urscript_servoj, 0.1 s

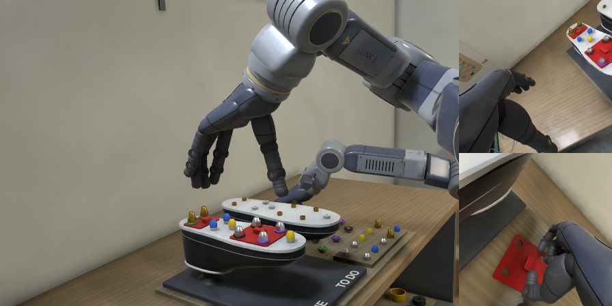R joints 35 52 -63 68 38 -60 11, 642 -205 25, 0 0 -100, 98 19 0, 21, tips 17 22 106, 17 72 108, 6 44 74, -10 40 66, -21 39 60. L joints -44 102 57 123 -81 -104 -77, 392 266 312, 0 0 -100, -100 0 0, 96, tips 15 12 123, 21 -106 124, 4 -106 125, -13 -107 122, -28 -104 102. Torso joints 608. Base. Camera 2 747 482, 64 -74 -20, -77 -64 -6
servoj([0.6156, 0.9085, -1.0921, 1.1915, 0.6562, -1.0430, 0.1984]) # right
rq_move(200) # right
set_thumb([0.017, 0.022, 0.106]) # right
set_index([0.017, 0.072, 0.108]) # right
set_middle([0.006, 0.044, 0.074]) # right
set_ring([-0.010, 0.040, 0.066]) # right
set_little([-0.021, 0.039, 0.060]) # right
servoj([-0.7623, 1.7877, 1.0035, 2.1426, -1.4175, -1.8091, -1.3374]) # left
rq_move(0) # left
set_thumb([0.015, 0.012, 0.123]) # left
set_index([0.021, -0.106, 0.124]) # left
set_middle([0.004, -0.106, 0.125]) # left
set_ring([-0.013, -0.107, 0.122]) # left
set_little([-0.028, -0.104, 0.102]) # left
set_torso([0.608])
set_base([0.000, 0.000, 0.0000])

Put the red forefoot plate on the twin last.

servoj([0.6146, 0.9093, -1.0916, 1.1869, 0.6637, -1.0391, 0.1860]) # right
rq_move(199) # right
set_thumb([0.016, 0.022, 0.107]) # right
set_index([0.016, 0.072, 0.108]) # right
set_little([-0.021, 0.039, 0.059]) # right
set_base([0.000, 0.000, 0.0001])
